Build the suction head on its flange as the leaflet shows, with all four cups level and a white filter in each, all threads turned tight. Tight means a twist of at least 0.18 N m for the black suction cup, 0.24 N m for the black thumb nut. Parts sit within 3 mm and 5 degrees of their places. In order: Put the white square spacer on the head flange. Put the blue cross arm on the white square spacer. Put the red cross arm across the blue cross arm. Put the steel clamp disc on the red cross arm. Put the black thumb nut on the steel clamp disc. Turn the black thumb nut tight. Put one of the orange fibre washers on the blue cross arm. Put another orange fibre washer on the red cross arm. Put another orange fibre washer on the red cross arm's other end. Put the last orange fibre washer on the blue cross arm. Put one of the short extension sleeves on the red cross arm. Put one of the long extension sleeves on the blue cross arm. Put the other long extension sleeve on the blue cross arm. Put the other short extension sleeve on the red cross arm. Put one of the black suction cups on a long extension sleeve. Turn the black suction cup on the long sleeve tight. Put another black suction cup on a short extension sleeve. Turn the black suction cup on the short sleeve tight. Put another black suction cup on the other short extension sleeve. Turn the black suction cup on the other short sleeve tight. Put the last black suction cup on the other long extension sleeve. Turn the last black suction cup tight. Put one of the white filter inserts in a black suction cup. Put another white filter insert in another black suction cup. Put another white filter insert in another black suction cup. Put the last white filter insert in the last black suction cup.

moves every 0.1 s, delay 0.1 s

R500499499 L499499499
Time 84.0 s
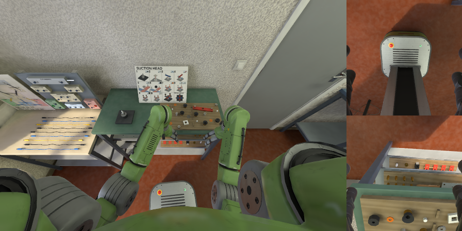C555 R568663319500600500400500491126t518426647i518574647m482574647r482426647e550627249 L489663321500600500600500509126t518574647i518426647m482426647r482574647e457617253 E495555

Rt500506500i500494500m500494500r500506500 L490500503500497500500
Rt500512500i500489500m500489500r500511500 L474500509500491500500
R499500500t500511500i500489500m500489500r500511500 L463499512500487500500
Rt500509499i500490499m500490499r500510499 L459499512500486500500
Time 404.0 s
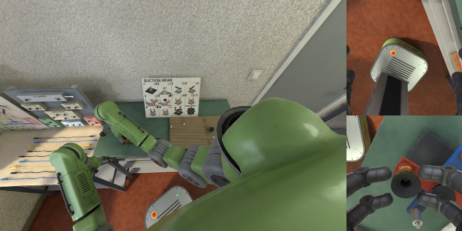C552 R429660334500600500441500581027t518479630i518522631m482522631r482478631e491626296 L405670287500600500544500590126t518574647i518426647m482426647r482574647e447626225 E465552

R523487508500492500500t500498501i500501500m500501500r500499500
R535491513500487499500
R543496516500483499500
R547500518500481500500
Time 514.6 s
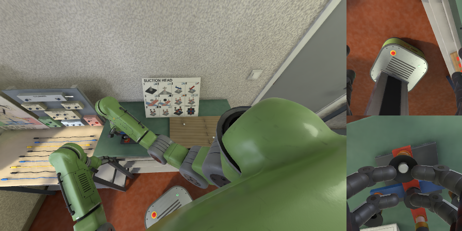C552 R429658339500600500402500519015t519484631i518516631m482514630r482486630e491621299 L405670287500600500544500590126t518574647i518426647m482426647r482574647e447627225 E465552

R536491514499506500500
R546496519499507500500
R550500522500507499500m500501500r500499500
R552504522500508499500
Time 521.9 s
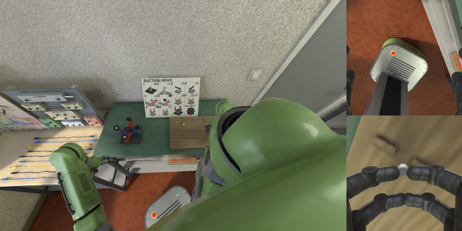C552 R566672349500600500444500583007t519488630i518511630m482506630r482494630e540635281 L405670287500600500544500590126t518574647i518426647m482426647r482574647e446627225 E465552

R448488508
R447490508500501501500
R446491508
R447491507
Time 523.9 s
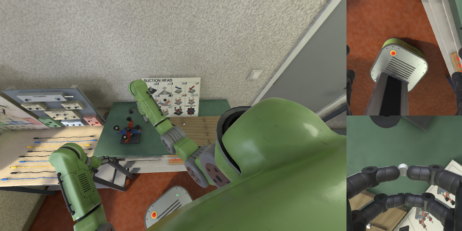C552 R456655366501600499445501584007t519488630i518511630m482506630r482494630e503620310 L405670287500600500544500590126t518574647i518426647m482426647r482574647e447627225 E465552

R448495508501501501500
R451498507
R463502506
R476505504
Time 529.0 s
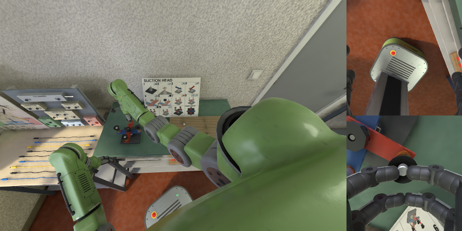C552 R431659370500600500446500584007t519487630i518510630m482507631r482493631e486611318 L405670287500600500544500590126t518574647i518426647m482426647r482574647e447627225 E465552

Rt500497500i500504500m500508500r500493500
Rt500499500r500494500
hold
Rm500501500
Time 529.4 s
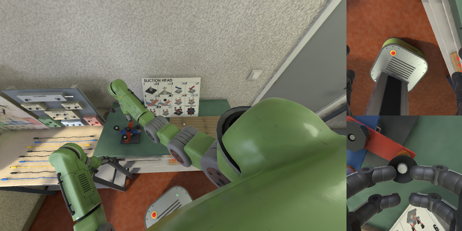C552 R431659371500600500446500584014t519484630i518515630m482514631r482487630e486611318 L405670287500600500544500590126t518574647i518426647m482426647r482574647e447627225 E465552

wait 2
R504493499500498500500
R508487499500495500500t500498500i500503500m500503500r500497500
R520486500500487500500
R534492500500478500500m500502500
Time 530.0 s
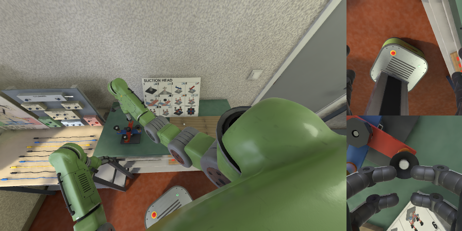C552 R432657370500600500443500582015t519484630i518516630m482515631r482485630e486611318 L405670287500600500544500590126t518574647i518426647m482426647r482574647e447627225 E465552

R546499501500470500500
R552504501500465499500
R554507501499463499500
R554509501499463499500
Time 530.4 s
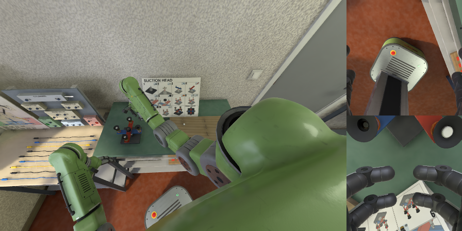C552 R448655371499600501416499554019t519483630i518518630m482517631r482483631e497617315 L405670287500600500544500590126t518574647i518426647m482426647r482574647e447627225 E465552

R554510502500463499500
R553510501500463499500
R553510501500463499500
R553510501500463498500
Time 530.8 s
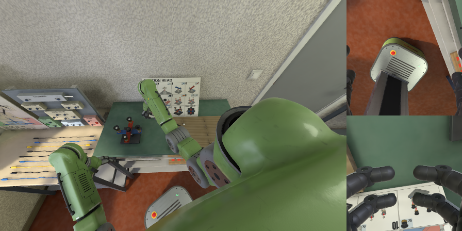C552 R470659372499600501400499505019t519483630i518518630m482517631r482483631e510622310 L405670287500600500544500590126t518574647i518426647m482426647r482574647e447627225 E465552

R554510501500463498500
R553510501499464499500
R553511501499464499500
R552511502500464499500
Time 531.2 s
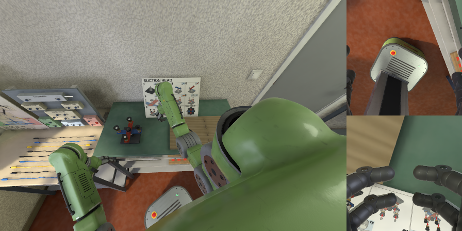C552 R491663373499600500411499454019t519483630i518518630m482517631r482483631e521624305 L405670287500600500544500590126t518574647i518426647m482426647r482574647e447627225 E465552

R551512501500464499500
R547513501500467499500
R536513500500475499500
R523512500501484499500
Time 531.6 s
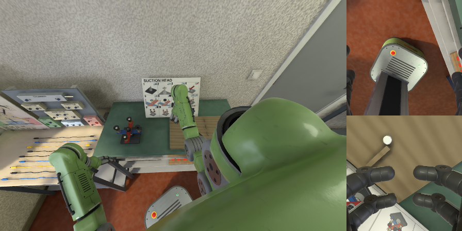C552 R512669374500600499444499417019t519483630i518518630m482517631r482482631e529624301 L405670287500600500544500590126t518574647i518426647m482426647r482574647e447627225 E465552

R511508499501492500500
Re501492498
R500499499
Re499493501
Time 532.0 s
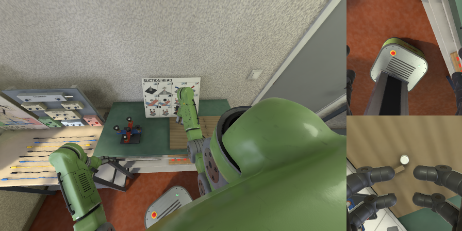C552 R518672374499600500458500409019t519483630i518518630m482517631r482483631e531625299 L405670287500600500544500590126t518574647i518426647m482426647r482574647e447627225 E465552

hold
hold
hold
hold
hold
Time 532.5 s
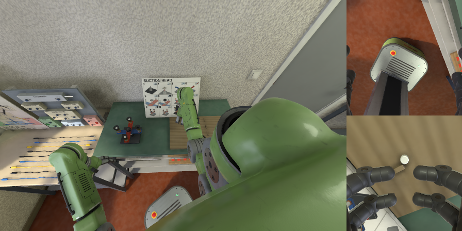C552 R518672374500600500458500409019t519483630i518518630m482517631r482483631e531624299 L405670287500600500544500590126t518574647i518426647m482426647r482574647e447627225 E465552

R499499499
hold
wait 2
R500508499
R500517499
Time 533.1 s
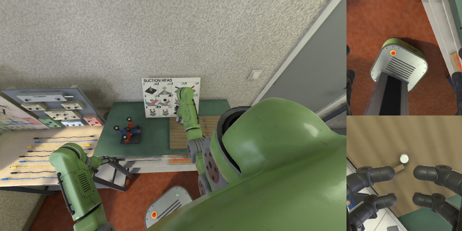C552 R518672374500600500458500409019t519483630i518518630m482517631r482482631e531624299 L405670287500600500544500590126t518574647i518426647m482426647r482574647e447627225 E465552

R501521498
R500519499
R500514499
R500508499
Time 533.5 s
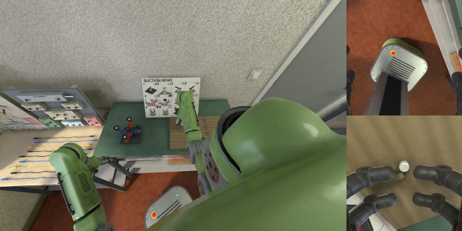C552 R518680374500600500458500409019t519483630i518518630m482517631r482482631e531627299 L405670287500600500544500590126t518574647i518426647m482426647r482574647e447627225 E465552

hold
hold
hold
Rt500506500i500495500m500495500r500505500
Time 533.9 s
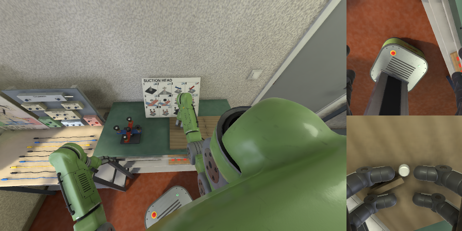C552 R518682374500600500458500409019t519483630i518518630m482517631r482482631e531628298 L405670287500600500544500590126t518574647i518426647m482426647r482574647e447627225 E465552

hold
Ri500495500m500495500r500505500
Rt500503500i500495500m500495500r500505500
Ri500495500m500495500r500505500
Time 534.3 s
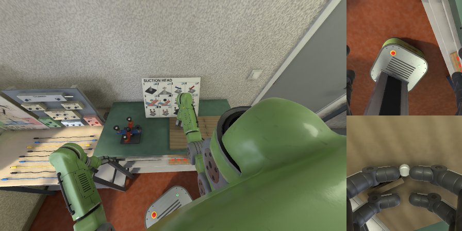C552 R518682374500600500458500409008t519488630i518513630m482512631r482488631e531628298 L405670287500600500544500590126t518574647i518426647m482426647r482574647e447627225 E465552

Rt500498500i500501500m500495500r500505500
Ri500501500m500495500r500505500
Rt500500499i500498499m500499499r500501500
Rt500503499i500494498m500497498r500503498
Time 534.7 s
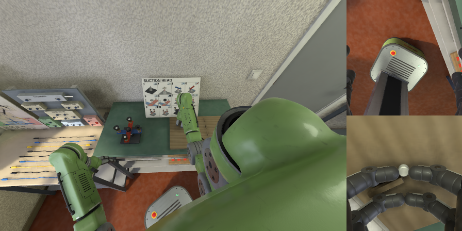C552 R518682374500600500458500409010t519487630i518513631m482507631r482493631e531628298 L405670287500600500544500590126t518574647i518426647m482426647r482574647e447627225 E465552

Rt500505498i500492496m500495496r500505496
Ri500494497m500496497r500504497
Ri500494497m500496497
Rm500496498r500504498
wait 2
R500497499
R500494499
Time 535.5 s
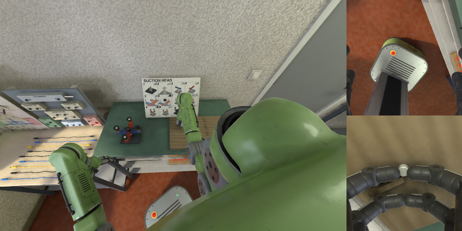C552 R518682374500600500458500409007t519488630i518511631m482506629r482494629e531628298 L405670287500600500544500590126t518574647i518426647m482426647r482574647e447627225 E465552

R499487499
R497482498
R486476495500499499500
R473473492
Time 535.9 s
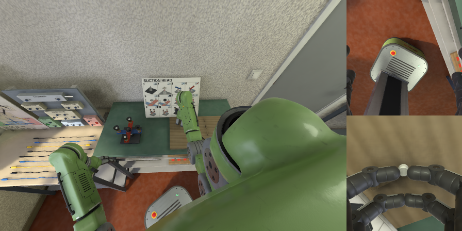C552 R517678374500600500457500409007t519488630i518511631m482506629r482494629e531626298 L405670287500600500544500590126t518574647i518426647m482426647r482574647e447627225 E465552

R462475489
R455479487
R452482487499499501500
R451484487
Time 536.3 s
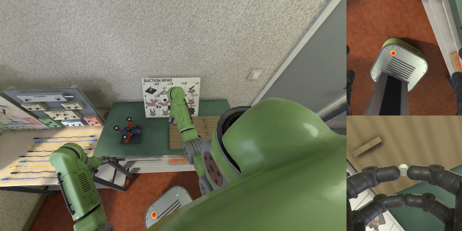C552 R503668370501600501458501409006t519488630i518511631m482506629r482494629e526623298 L405670287500600500544500590126t518574647i518426647m482426647r482574647e447627225 E465552

R451486486500499501500
R450486485500498500500
R451486485
R451485486
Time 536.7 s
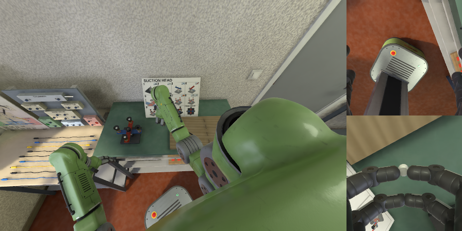C552 R483662364501600500460501408006t519488630i518511631m482506629r482494629e519620299 L405670287500600500544500590126t518574647i518426647m482426647r482574647e447627225 E465552

R451486486500499501500
R451486486
R451486486500499501500
R452487486500499501500
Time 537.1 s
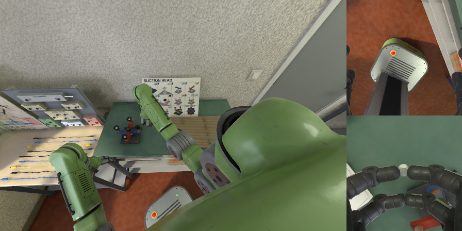C552 R462656359501600500461501408006t519488630i518511631m482506629r482494629e509616302 L405670287500600500544500590126t518574647i518426647m482426647r482574647e447627225 E465552

R457492487500499501500
R463497489500499501500
R476504492
R488508496
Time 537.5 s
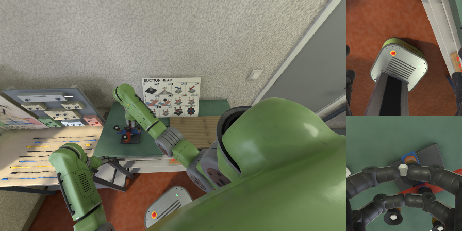C552 R444653354501600500463500407006t519488630i518511631m482506629r482494629e498612304 L405670287500600500544500590126t518574647i518426647m482426647r482574647e447627225 E465552

R498507499
hold
hold
hold
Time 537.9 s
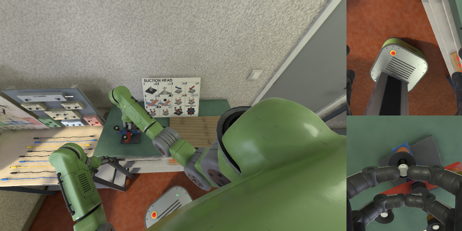C552 R440656353501600500463500407006t519488630i518511631m482506629r482494629e496613304 L405670287500600500544500590126t518574647i518426647m482426647r482574647e447627225 E465552

hold
hold
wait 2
R502500500
hold
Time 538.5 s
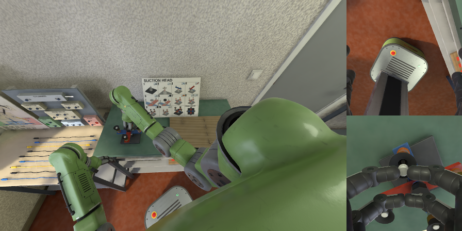C552 R440656353500600500463500407006t519488630i518511631m482506629r482494629e496614304 L405670287500600500544500590126t518574647i518426647m482426647r482574647e447627225 E465552

hold
hold
R500502499
R500504499
R500505499
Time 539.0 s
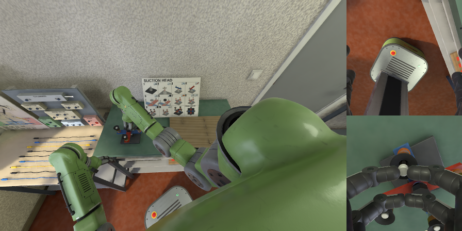C552 R440657353500600500463500407006t519488630i518511631m482506629r482494629e497614304 L405670287500600500544500590126t518574647i518426647m482426647r482574647e447627225 E465552

R501504499
R501503499
R501503499
hold
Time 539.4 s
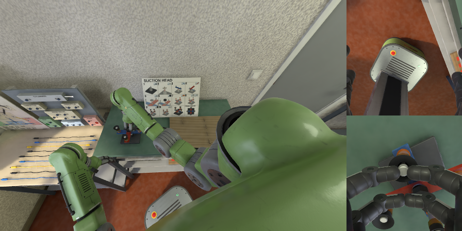C552 R440658353500600500463500407006t519488630i518511631m482506629r482494629e497615304 L405670287500600500544500590126t518574647i518426647m482426647r482574647e447627225 E465552

hold
hold
Rt500502499i500497499m500498499r500502499
Rt500499500i500499500m500499500r500501500
Ri500501500m500501500r500499500
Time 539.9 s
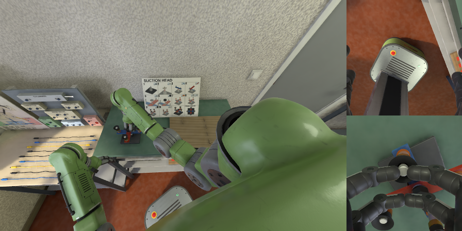C552 R440659353500600500463500407006t519488630i518511631m482506630r482494629e497615304 L405670287500600500544500590126t518574647i518426647m482426647r482574647e447627225 E465552

Rt500498500i500502500m500502500r500498500
Rt500496500i500505500m500507500r500493500
Rt500498500i500504500m500507500
Rt500499500i500502500r500494501
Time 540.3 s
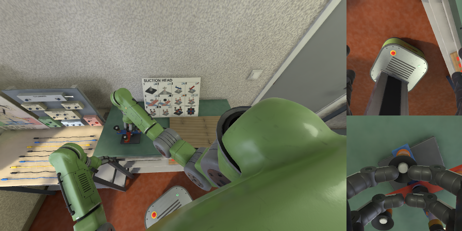C552 R440659353500600500463500407011t519486630i518513631m482509630r482491630e497615304 L405670287500600500544500590126t518574647i518426647m482426647r482574647e447627225 E465552

Rm500503501
hold
hold
R501490500
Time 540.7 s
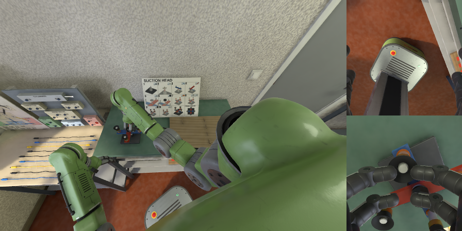C552 R440659353500600500463500407014t519485630i518515631m482515631r482485631e497615304 L405670287500600500544500590126t518574647i518426647m482426647r482574647e447627225 E465552

R502481499
R506473496
R511473491t500498500i500502500m500503500r500497500
R520478484500501500500t500492500i500508500m500508500r500492500
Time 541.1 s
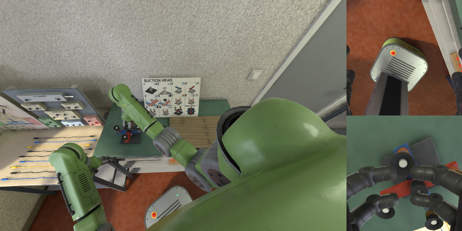C552 R442651352500600500463500407014t519485630i518515631m482515631r482485631e497612304 L405670287500600500544500590126t518574647i518426647m482426647r482574647e447627225 E465552

R528487477t500487501i500513500m500513500r500487500
R535493471499501500500t500485503i500517503m500517503r500484503
R536495470499502499500t500486507i500518510m500518510r500482510
R531497475t500489509r500487510
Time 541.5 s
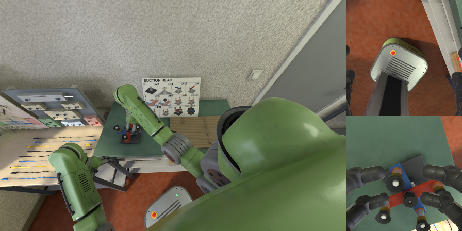C552 R453646343499600500461500408044t519470633i518530633m482530633r482470633e506611296 L405670287500600500544500590126t518574647i518426647m482426647r482574647e447627225 E465552

R522499482i500507506m500507506
R511501491
Rt500498502e505491496
R501500499t500499500
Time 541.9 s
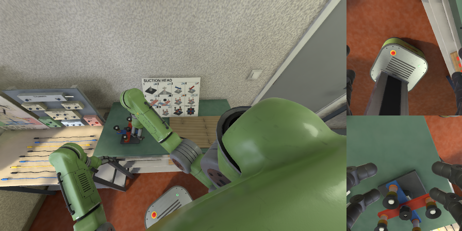C552 R460645337500600500460500408063t519461641i518540641m482540641r482460641e514611289 L405670287500600500544500590126t518574647i518426647m482426647r482574647e447627225 E465552

Rt500500499
hold
Rt500499500
hold
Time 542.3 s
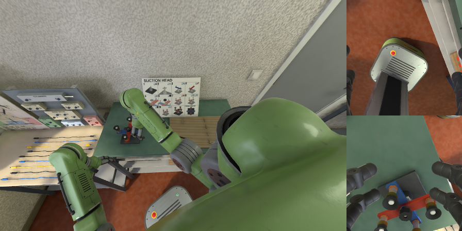C552 R461645337500600500460500408063t519461640i518540641m482540641r482460641e515610289 L405670287500600500544500590126t518574647i518426647m482426647r482574647e447627225 E465552

hold
Re502496498
R501500499
hold
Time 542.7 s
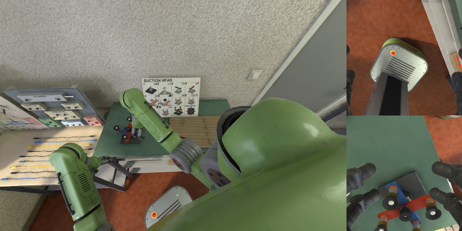C552 R461645337501600500460500408064t519460641i518540641m482540641r482460641e515609289 L405670287500600500544500590126t518574647i518426647m482426647r482574647e447627225 E465552

hold
hold
hold
hold
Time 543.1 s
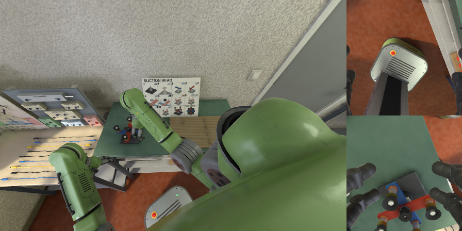C552 R461645336500600500460500408064t519460641i518540641m482540641r482460641e515609289 L405670287500600500544500590126t518574647i518426647m482426647r482574647e447627225 E465552

hold
hold
hold
hold
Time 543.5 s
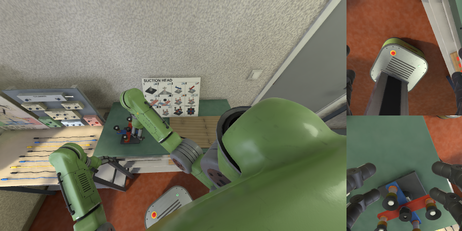C552 R461645336500600500460500408064t519460641i518540641m482540641r482460641e515609289 L405670287500600500544500590126t518574647i518426647m482426647r482574647e447627225 E465552

done
